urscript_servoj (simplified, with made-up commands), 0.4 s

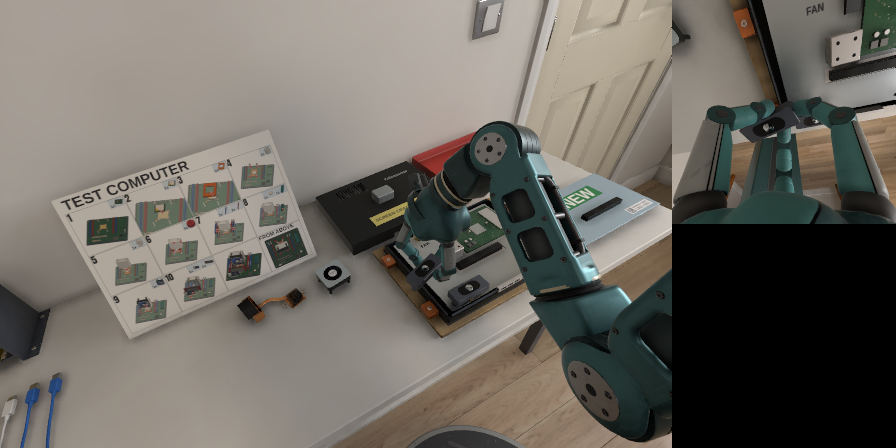R joints -36 -3 127 33 -98 135, 281 221 98, 0 0 -100, 7 -100 0, 26, tips 0 -22 151, 18 10 152, -19 11 152. Torso joints 721. Base. Camera -114 183 559, 65 36 -67, 37 -92 -13
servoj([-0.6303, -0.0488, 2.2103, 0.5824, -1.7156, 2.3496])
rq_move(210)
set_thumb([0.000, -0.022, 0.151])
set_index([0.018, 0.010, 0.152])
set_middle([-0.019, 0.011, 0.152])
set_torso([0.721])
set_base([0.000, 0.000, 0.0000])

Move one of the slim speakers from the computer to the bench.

servoj([-0.9859, 0.0265, 2.1190, 0.4760, -1.6012, 2.5133])
rq_move(235)
set_thumb([0.000, 0.002, 0.139])
set_index([-0.012, -0.006, 0.132])
set_middle([0.013, -0.009, 0.130])
set_base([0.000, 0.000, 0.0002])
